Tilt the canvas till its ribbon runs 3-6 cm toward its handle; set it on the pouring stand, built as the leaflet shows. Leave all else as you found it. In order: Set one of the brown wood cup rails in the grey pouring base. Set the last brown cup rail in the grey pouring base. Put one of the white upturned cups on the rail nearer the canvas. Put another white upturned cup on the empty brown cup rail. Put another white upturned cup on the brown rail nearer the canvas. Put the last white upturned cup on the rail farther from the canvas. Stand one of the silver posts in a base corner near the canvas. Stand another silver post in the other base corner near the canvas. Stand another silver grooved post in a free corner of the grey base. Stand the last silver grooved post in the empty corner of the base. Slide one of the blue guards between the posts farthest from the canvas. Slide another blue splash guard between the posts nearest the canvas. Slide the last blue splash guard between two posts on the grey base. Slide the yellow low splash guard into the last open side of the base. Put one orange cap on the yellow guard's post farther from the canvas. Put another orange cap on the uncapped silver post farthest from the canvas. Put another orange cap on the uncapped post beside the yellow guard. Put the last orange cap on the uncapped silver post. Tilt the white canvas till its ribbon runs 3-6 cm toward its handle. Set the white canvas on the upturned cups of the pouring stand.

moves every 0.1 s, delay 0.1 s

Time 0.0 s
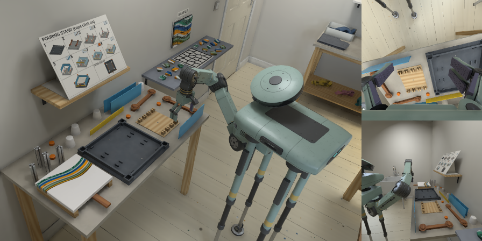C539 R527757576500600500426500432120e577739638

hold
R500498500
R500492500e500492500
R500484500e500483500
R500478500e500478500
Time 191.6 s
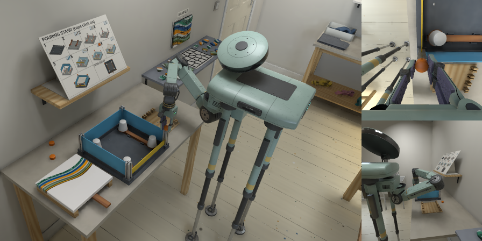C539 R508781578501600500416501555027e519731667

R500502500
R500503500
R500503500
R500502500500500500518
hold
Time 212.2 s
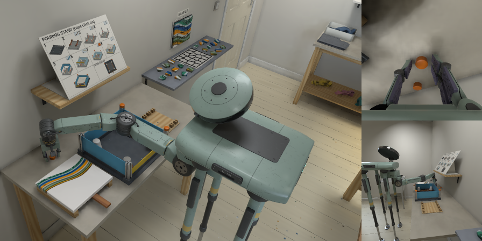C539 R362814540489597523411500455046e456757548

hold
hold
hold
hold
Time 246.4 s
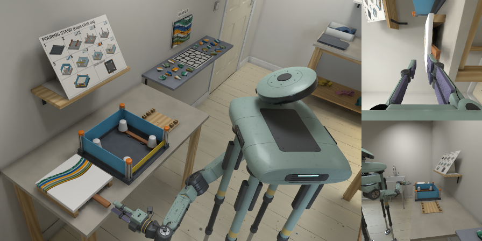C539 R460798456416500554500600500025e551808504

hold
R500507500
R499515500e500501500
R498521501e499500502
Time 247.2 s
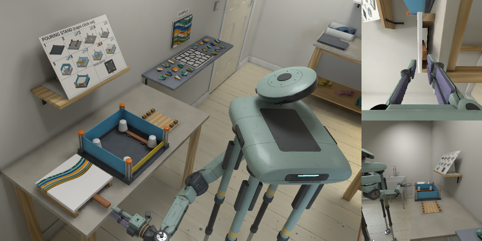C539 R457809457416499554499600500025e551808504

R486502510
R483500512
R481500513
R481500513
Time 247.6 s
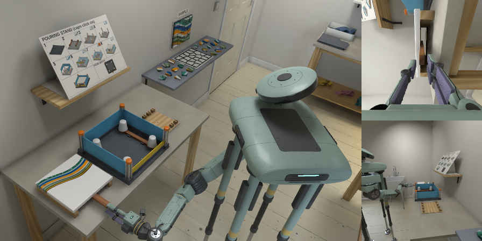C539 R450810462416500554500600500026e550807505

R482500512
R485500510
R489500507
R495500504
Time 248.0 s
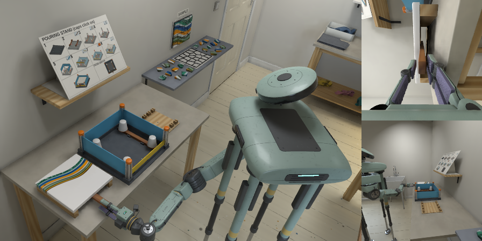C539 R443810466416500554500600500025e548805506

hold
R500500500
R500500500500500500475
hold
hold
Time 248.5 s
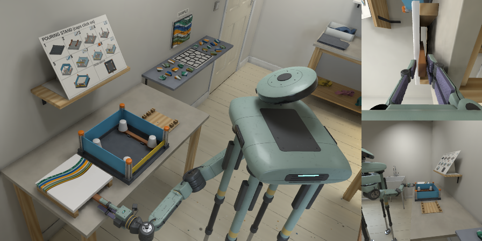C539 R442810467416500554500600500025e548805507

hold
R500500499
hold
hold
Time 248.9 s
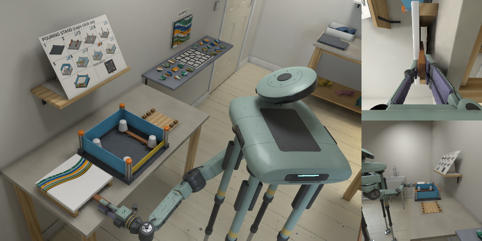C539 R442810467416500554500600500014e548805506

hold
hold
hold
R500492500
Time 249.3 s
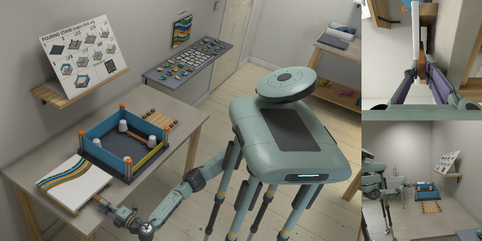C539 R442810467416500554500600500014e548804506

R501483501501500501500
R504471503
R508461507502499503500
R516455515
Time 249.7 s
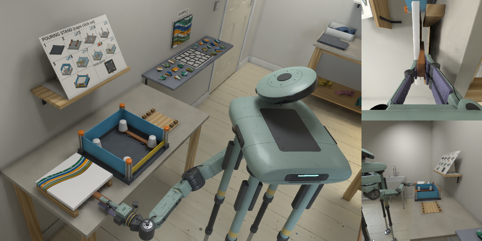C539 R443804467416501554501600500014e546804509

R522455522502499503500
R525457527
R527460531
R528466535
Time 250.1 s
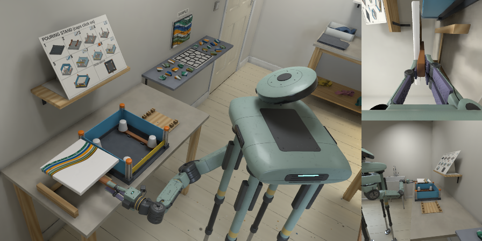C539 R451785476414500551500600500014e542808523

R529470539
R530479540e508522527
R531484542e519534518
R532491546501502502500e526540514
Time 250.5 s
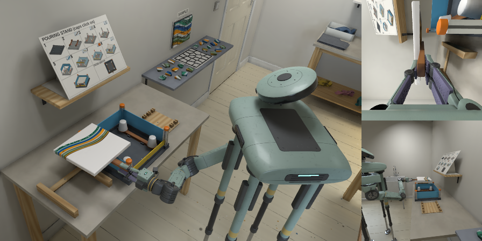C539 R463772493414500551500600500014e543814537

R531495549501503502500e526535519
R529501548
R529505548
R528508546
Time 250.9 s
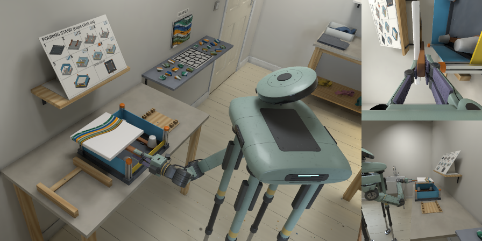C539 R477770514415500552500600500014e553829545

R527509545
R523510538501502502500
R518510530
R512509520
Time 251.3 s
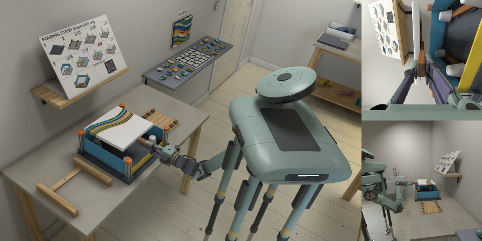C539 R488774533415500553500600500014e567841556

R507506512
R503503505
hold
R500499500
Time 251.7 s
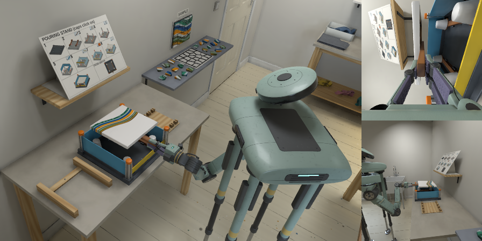C539 R491778540416500554500600500014e574846557

R500498500502500502500
R500499500502500503500
R500500500503500504500
R500501500504500505500
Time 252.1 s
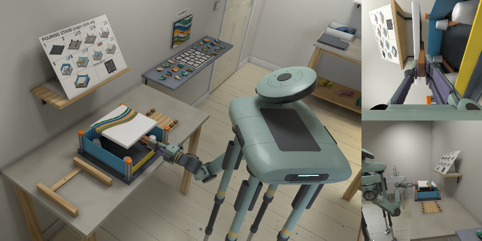C539 R491778539416499554499600500014e574846558

R500502500505500507500
R499503500506500509500
R499505501507500511500
R499506501509500513500
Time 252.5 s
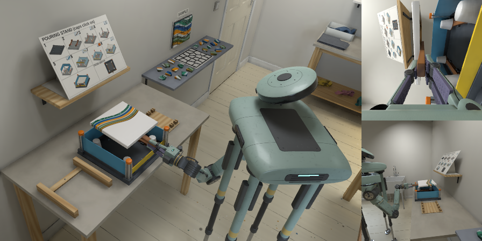C539 R491779540416488554490599507014e582850558

R499506501509500514500
R499506501509500513500
R499506501509500512500
R498505501508500512500
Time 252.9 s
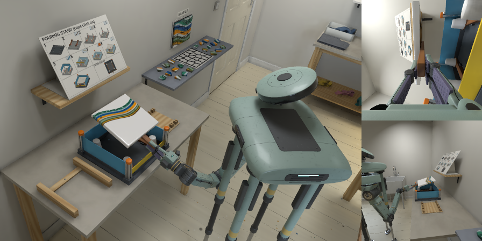C539 R491782540421465551470594519014e597855555

R498504501507500511500
R498503501507500509500
R499502500505500506500
R499501501503500504500
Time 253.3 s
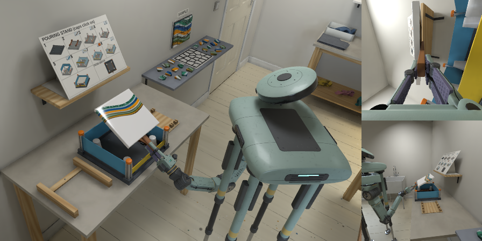C539 R490784540428448546456585528014e604857552

R500500500
hold
R500498500
hold
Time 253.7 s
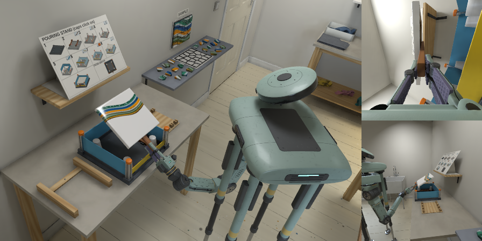C539 R490785540429445545454584529014e605857551

hold
hold
hold
hold
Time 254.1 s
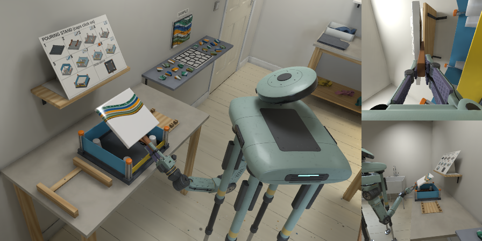C539 R489785541429445545454584529014e605857551

hold
hold
hold
hold
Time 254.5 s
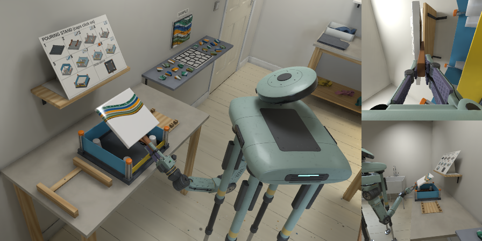C539 R489785541429445545454584529014e605857551

hold
hold
hold
hold
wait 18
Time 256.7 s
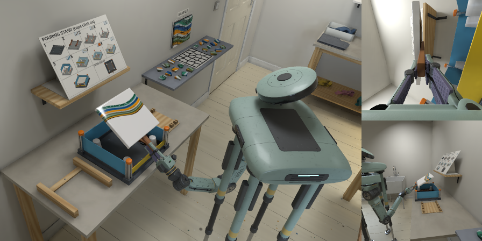C539 R489785541429445545454584529014e605857551

hold
hold
hold
hold
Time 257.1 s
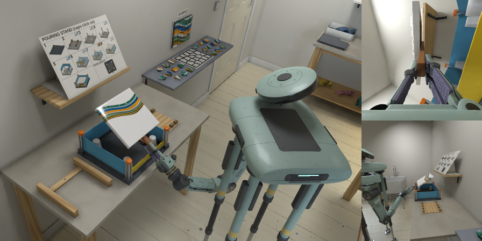C539 R489785541429445545454584529014e605857551

hold
hold
hold
hold
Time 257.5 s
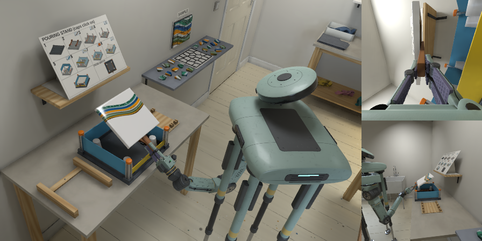C539 R489785541429445545454584529014e605857551

hold
hold
hold
hold
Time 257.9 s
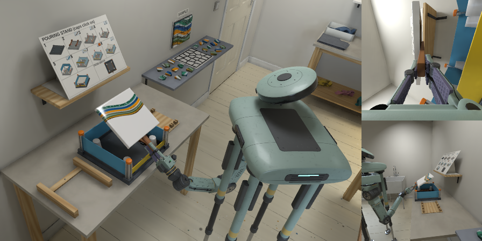C539 R489785541429445545454584529014e605857551

hold
hold
hold
hold
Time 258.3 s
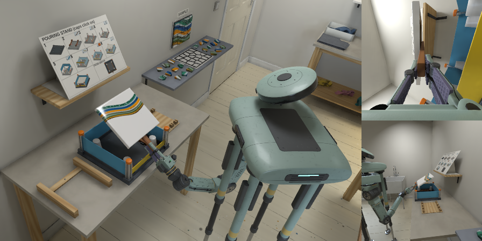C539 R489785541429445545454584529014e605857551

hold
hold
hold
hold
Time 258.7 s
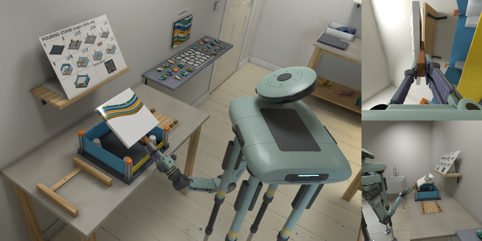C539 R489785541429445545454584529014e605857551

hold
hold
hold
hold
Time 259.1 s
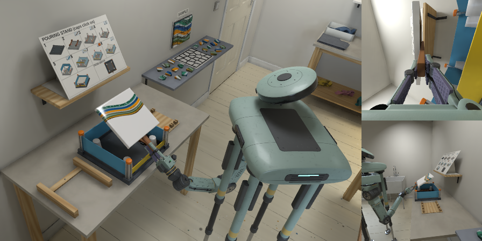C539 R489785541429445545454584529014e605857551

hold
hold
hold
hold
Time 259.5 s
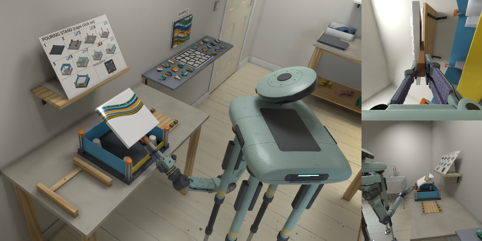C539 R489785541429445545454584529014e605857551

hold
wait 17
R500498500501500501500
R501497500499500499500
R502496499497500496500
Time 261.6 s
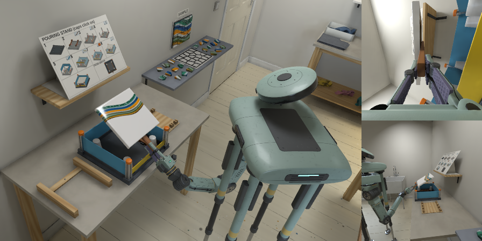C539 R490784541429446545455584529014e605857551

R502494499496500494500
R502493499495500493500
R502492498494501491500
R501491499494501490500
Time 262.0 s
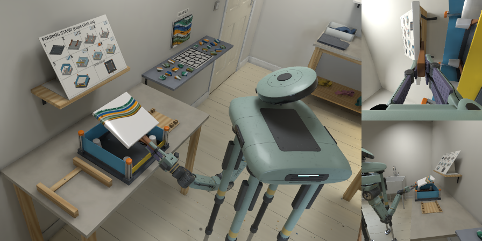C539 R491783540422461550467592520014e601857553

R501490498493500490500
R501490499494500492500
R500491499495500493500
R500492500496500494500
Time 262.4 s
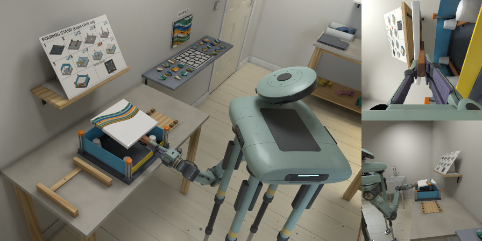C539 R491780540417484553487599508014e587852557

R500493500497500495500
R500495500498500497500
R500497499500500499500
R500497500501500501500
